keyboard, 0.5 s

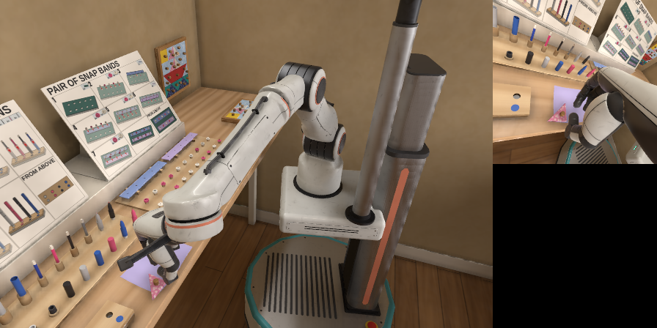R -189 595 502, -3 100 4, -62 -5 79, 4, tips 24 48 155, 25 86 157, 9 62 105, -14 58 94, -30 55 85. Base. Camera 640, 0 54 84, 100 0 0

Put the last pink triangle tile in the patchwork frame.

> a8 f37 s7 e1
